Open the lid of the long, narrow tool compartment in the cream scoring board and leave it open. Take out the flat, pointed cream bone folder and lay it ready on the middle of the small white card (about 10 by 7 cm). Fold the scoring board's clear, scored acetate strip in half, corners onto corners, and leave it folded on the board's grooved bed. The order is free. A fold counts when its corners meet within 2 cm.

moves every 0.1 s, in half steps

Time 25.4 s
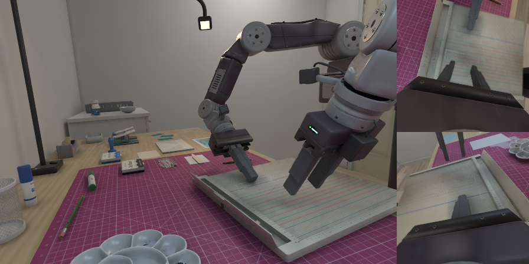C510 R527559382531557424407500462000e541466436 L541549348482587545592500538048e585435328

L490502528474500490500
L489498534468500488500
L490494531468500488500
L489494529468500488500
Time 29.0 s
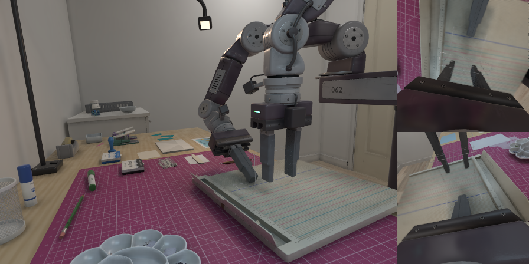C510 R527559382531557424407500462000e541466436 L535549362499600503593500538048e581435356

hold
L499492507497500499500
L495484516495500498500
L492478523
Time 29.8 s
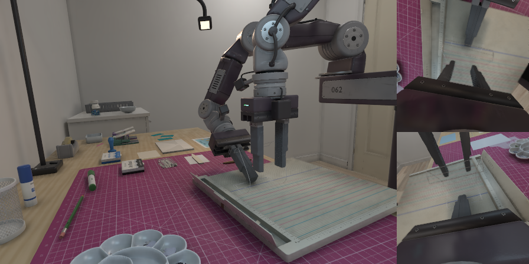C510 R527559382531557424407500462000e541466436 L532547369500600500593500538048e580437361

L503526496
L507528487
L507524484
L506514490
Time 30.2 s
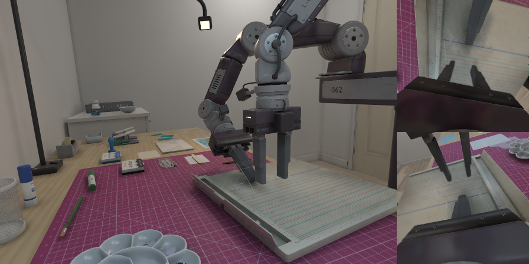C510 R527559382531557424407500462000e541466436 L533553366500600500593500538048e579440360

hold
hold
hold
L505506493
L507512484
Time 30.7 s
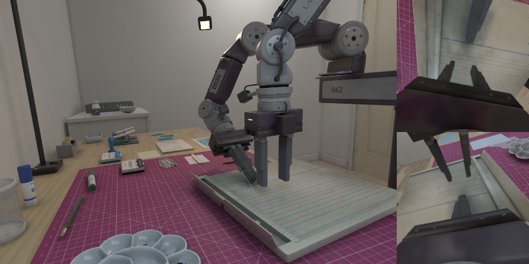C510 R527559382531557424407500462000e541466436 L534554365500600500593500538048e578440360

L506516483
L507512487
L503504498
L498494508
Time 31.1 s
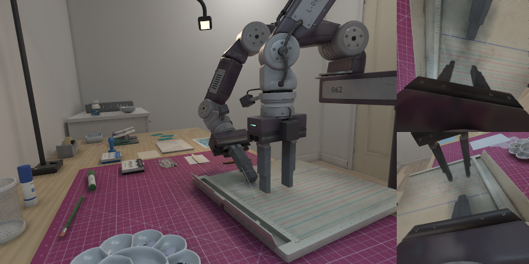C510 R527559382531557424407500462000e541466436 L535556364500600500593500538048e578441359

L496490514
L496490514
L498494508
hold
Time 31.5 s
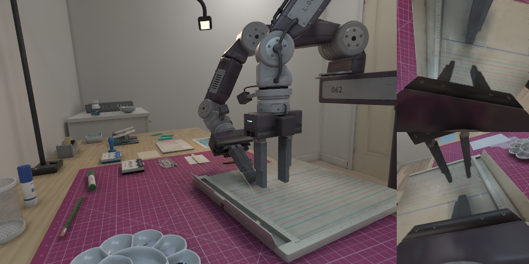C510 R527559382531557424407500462000e541466436 L534554366500600500593500538048e578441360

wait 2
L503502494
L507506487
L506510490
L503508494
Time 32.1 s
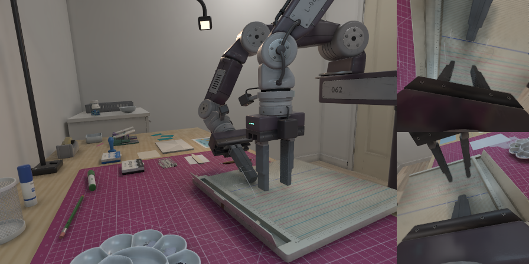C510 R527559382531557424407500462000e541466436 L534556365500600500593500538048e578441359

L501504497
L502502499
hold
hold
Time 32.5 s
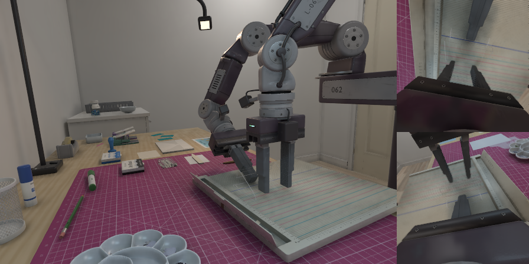C510 R527559382531557424407500462000e541466436 L534557364500600500593500538048e578441359

L502502499
L502506499
hold
hold
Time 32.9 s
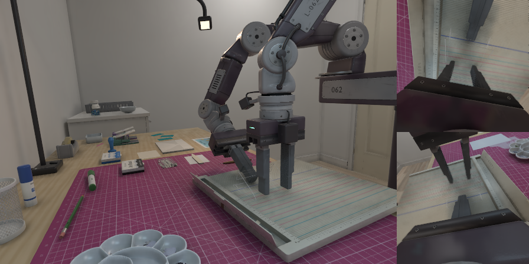C510 R527559382531557424407500462000e541466436 L534557364500600500593500538048e577442359

hold
L499504503
L498508505
L499512507
L499514507
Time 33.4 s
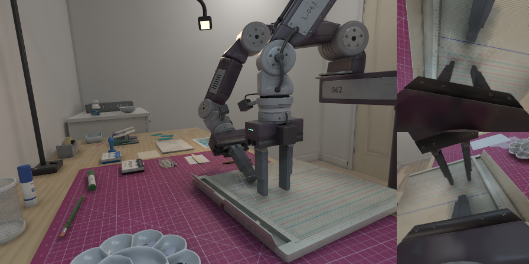C510 R527559382531557424407500462000e541466436 L534559365500600500593500538048e577444360

L500514504
L501512502
L500508500
hold
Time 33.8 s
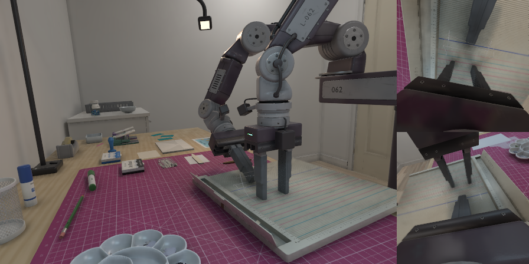C510 R527559382531557424407500462000e541466436 L534561366500600500593500538048e576446360

hold
R502494499 L502494499
R501486502 L502486499
R496488514 L503488498
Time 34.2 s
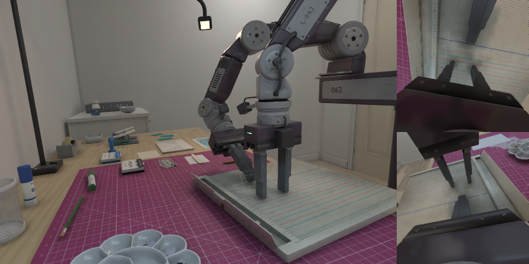C510 R527558382531557424407500462000e541465436 L534560366500600500593500538048e576444360

R492494527
R490498531 L502496499
R490500528
R495500516
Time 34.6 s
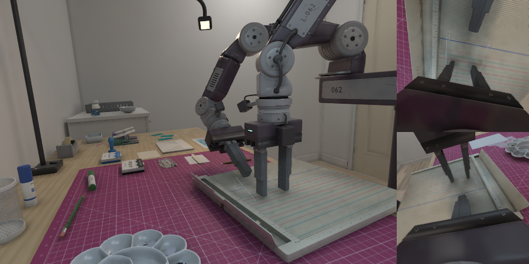C510 R525557388531557424407500462000e541466440 L534559366500600500593500538048e577444360

L502500499
hold
R502498499
R504494503500500500540 L502494499
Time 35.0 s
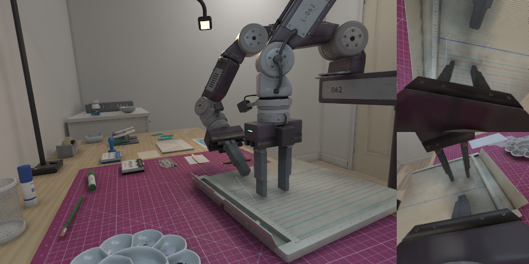C510 R525557389531557424407500462000e541466441 L534559366500600500593500538048e577444360

R510468515500500500540 L502476499
R519440526501500502540 L499456498
R527420536501500502526 L484452493497498506500
R529414539 L463462484495498512500
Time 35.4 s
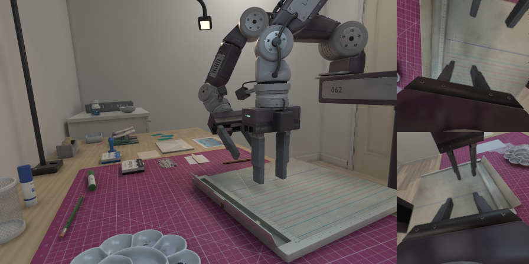C510 R528544396530558424407499463060e543454444 L531551365497600499592504538048e579439360

R525426532 L435480474492498518500
R517446523499498498500 L414494465489496525500
R509472511 L406502463488496527500
R504490503 L410502465489496529500
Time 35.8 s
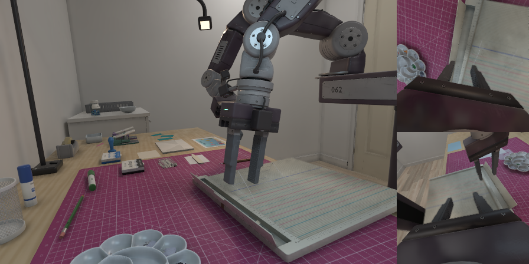C510 R531535400530557424407500463060e547443448 L513550358480598491589522540048e577443359

L428500474490496524500
L451498482494498517500
L475498489
hold
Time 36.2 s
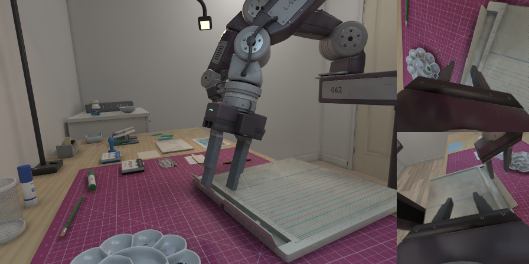C510 R531535400531557424407500462060e547443448 L503550354471595487586532540048e575448358

L502500499499500503500
hold
hold
L502498499
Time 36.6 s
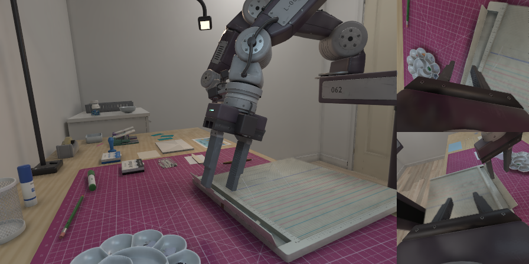C510 R531535400531557424407500462060e547444448 L503550355470594486586533540048e575447358

hold
hold
hold
R497520486524500510488 L513482499503500498500
R493540474547500519500 L529470502510502497500
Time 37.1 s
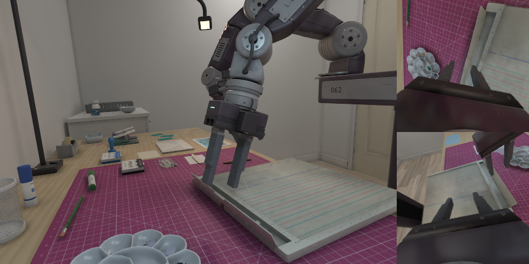C510 R530538398528567431407500462057e547442445 L505548355471595488586531540048e576446358

R491546468558500523500 L546482513519504494500
R490546469558500523500 L558500527529506491500
R487546473558500523500 L564508538533508489500
R485544476559500524500 L565510539533508489500
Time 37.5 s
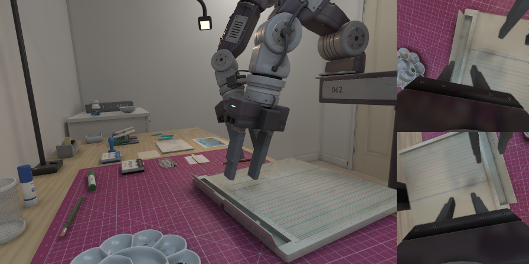C510 R528549392515593467408501462048e553434427 L517548361477597509590518541048e579438354

R485540476559500524500 L565508539531508490500
R486538476554500523500 L564508538531506490500
R493536479535502517500 L558510534529506491500
R499534487517502511500 L547514531526506493500
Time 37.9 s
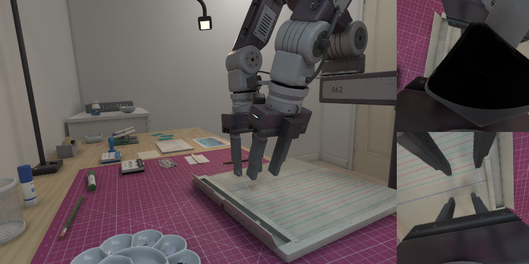C510 R525557387501600498407500462048e558437409 L530550368484594530592503539048e580436350

R503530496 L526520527516504496500
R503526501503500501500 L508524518
R501514502 L499524514
L497522511
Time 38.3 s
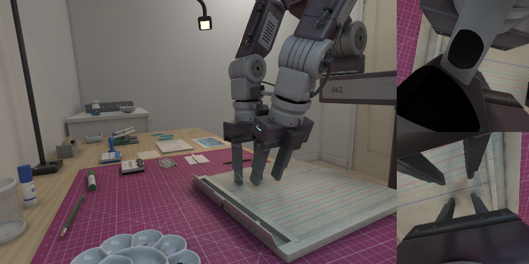C510 R525561386500600500407500462048e557441406 L531555372486593534593500538048e578439350

R501504502 L498522508
L498520508
L498518505
L497514504
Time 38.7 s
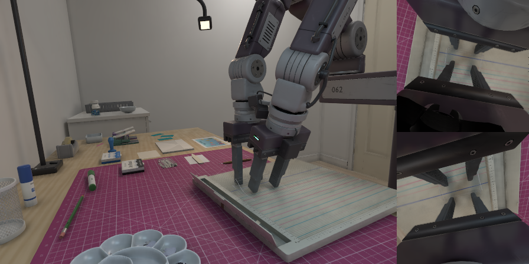C510 R525561386500600500407500462048e557441406 L531560374486593534593500538048e576443350

L499510503
hold
L502504499
L503504496
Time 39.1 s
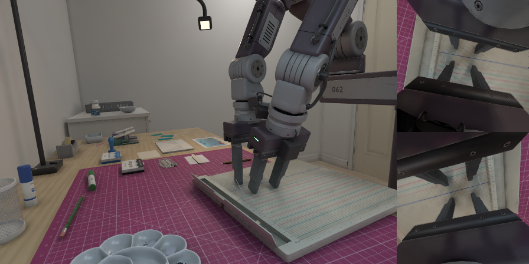C510 R525561386500600500407500462048e557441406 L531560374486593535593500538048e576444350

L503504496
L504504495
hold
hold
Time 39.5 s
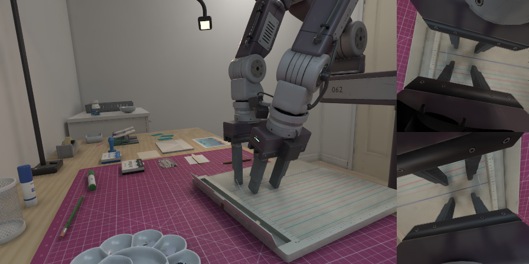C510 R525561386500600500407500462048e557441406 L531560373485593535593500538048e576444350

L503504494
hold
L505504493
hold
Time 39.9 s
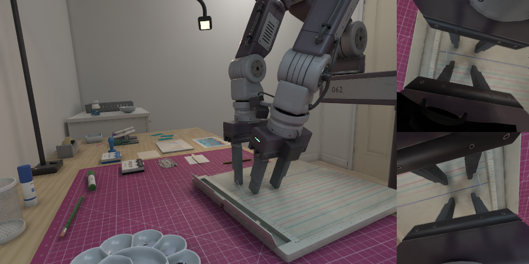C510 R525561386500600500407500462048e557441406 L531560373485592535593500538048e576444350

hold
L504504495
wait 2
L504504495
L503502494
L504496495
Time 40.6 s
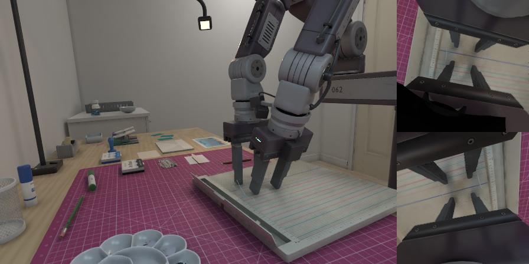C510 R525561386500600500407500462048e557441406 L531560372485593535593500538048e576444349

L503488498
L504478495496500497500
L504470491494500497500
L505466488491500496500
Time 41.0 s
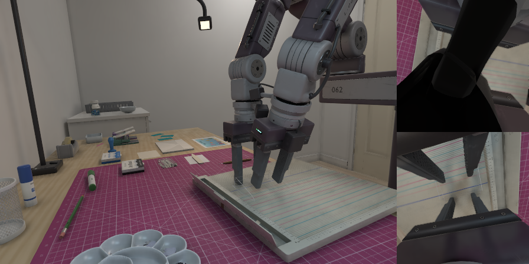C510 R525561386500600500407500462048e557441406 L532555371487594532593500538048e578440350

L508470489491500496500
L505482493
hold
L500498500
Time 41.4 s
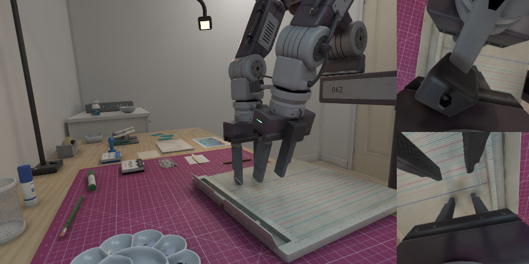C510 R525561386500600500407500462048e557441406 L532552369488595529592500538048e580437350

hold
hold
hold
R502494503 L472494483
R500482509 L443488468498500501500
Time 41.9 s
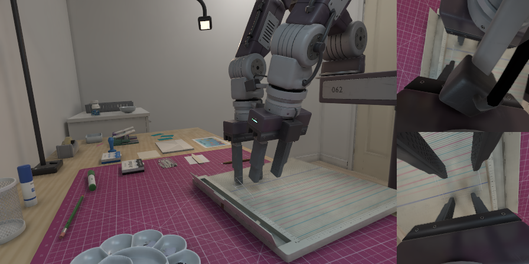C510 R525560387500600500407500462048e557441406 L528551367488595529593500538048e579438349

R499466519 L436490462490498503500
R500452530500500500512 L440494467482496508500
R506440547 L448496472475494512500
R510430563 L452498476469492515500
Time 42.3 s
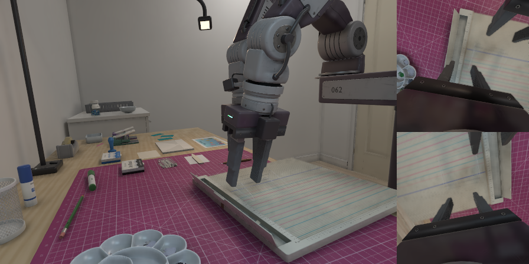C510 R525549395500600500407500462060e559432411 L515550359483597515591510540048e577442350

R512424567 L453498481468492516500
R511426565 L453498481468494516500
R510442551 L457500480469494515500
R507458537 L462498485473494513500
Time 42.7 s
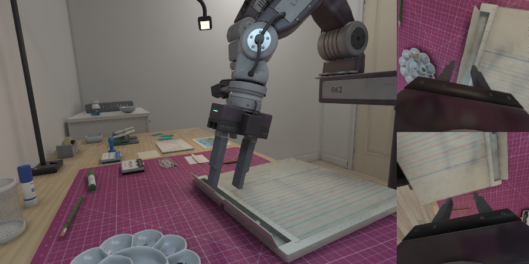C510 R527535407500600499407499462060e566420422 L506550355473596491587528540048e575446356

R504478520 L476498490484496509500
R504492507
hold
hold
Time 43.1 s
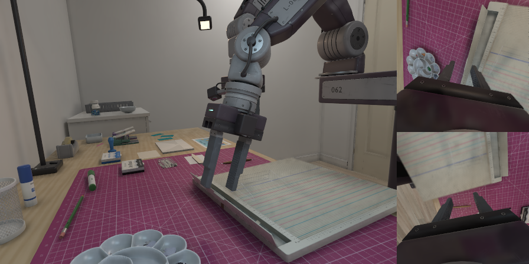C510 R527534409500600500407500462060e567418423 L503550354471595487586532540048e575448358

L503514501498500501500
L502530499
L502536499
L499532498
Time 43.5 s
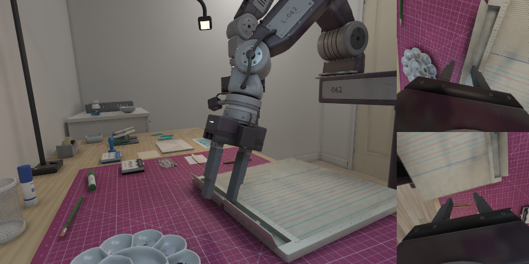C510 R527534409500600500407500462060e567418423 L503556354471595486586533540048e574452359

L487522493
L475512489
L469504485
L468500483
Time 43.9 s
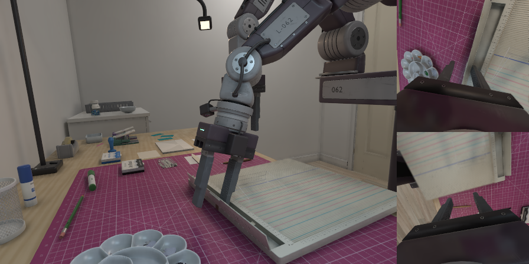C510 R527534409500600500407500462060e567418423 L498559352471595486586532539048e572459357

L483484491
L507464501
L530436500
L550422491500500500512
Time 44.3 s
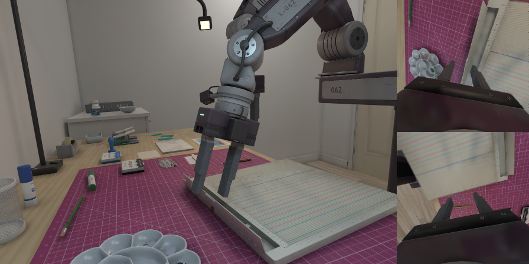C510 R527534409500600500407500462060e567418423 L500549351470594486586533539048e573453357

L566422479
L578432471
L585438467
L583442468
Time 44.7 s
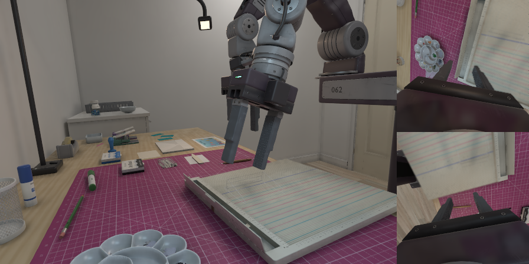C510 R527534409500600500407500462060e567418423 L516535345469594487586533539060e583430354

L569452476
L549466482
L526482490
L510494497
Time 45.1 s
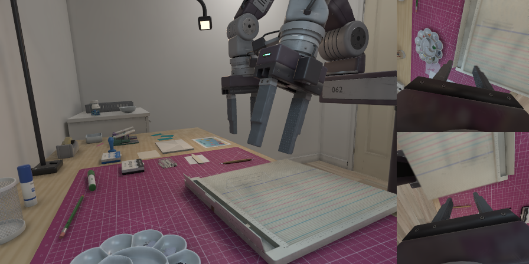C510 R527534409500600500407500462060e567418423 L525529342470594486586533539060e592421351

hold
hold
hold
hold
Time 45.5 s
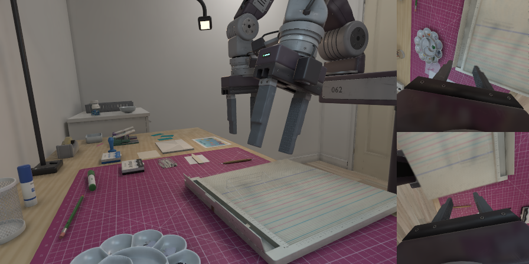C510 R527534409500600500407500462060e567418423 L525529342471595486586532539060e592421352

hold
hold
hold
hold
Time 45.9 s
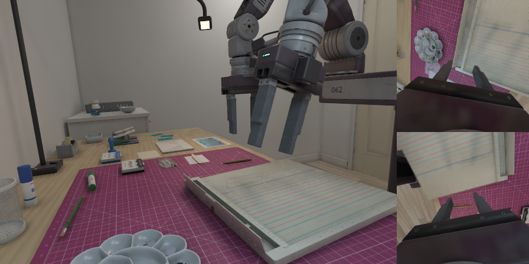C510 R527534409500600500407500462060e567418423 L525529342471595486586532539060e591421352

done
